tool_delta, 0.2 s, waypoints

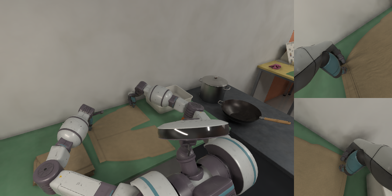R -103 939 1395, 0 100 1, -52 -1 85, 17, tips 22 42 152, 29 78 154, 6 81 154. L -405 942 1088, 1 100 0, 52 -1 -86, 15, tips 22 -41 152, 30 -75 153, 6 -78 154. Base. Camera 962, 1 53 85, 100 -3 0

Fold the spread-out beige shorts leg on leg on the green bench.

R500500500500500500501t499496501i500500501m500498500 L500500502500500500503t500500501i500498502m500499501
